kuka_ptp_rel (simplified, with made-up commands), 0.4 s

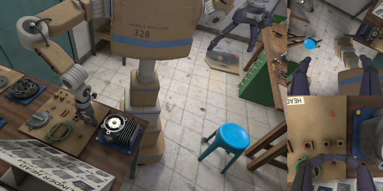R joints 87 43 -116 101 -62 -8 88, 357 -321 45, 1 0 -100, 53 84 0, 2, tips 0 -10 131, 0 8 132. L joints 164 10 -140 92 -65 70 -116, 345 220 485, 0 0 -100, 0 -100 0, 126, tips 0 75 146, 0 -74 147. Torso joints 631. Base. Camera 841 -165 790, -66 14 -74, 9 99 10

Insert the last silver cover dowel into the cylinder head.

R: PTP_REL {A1 6.58, A2 -6.90, A3 4.80, A4 5.31, A5 -8.34, A6 5.40, A7 33.73}
R: GRIP(0.0)
L: PTP_REL {A1 0.01, A2 -0.19, A3 -0.22, A4 -0.30, A5 -0.07, A6 0.23, A7 -0.31}
SET_torso({t1 -0.9})
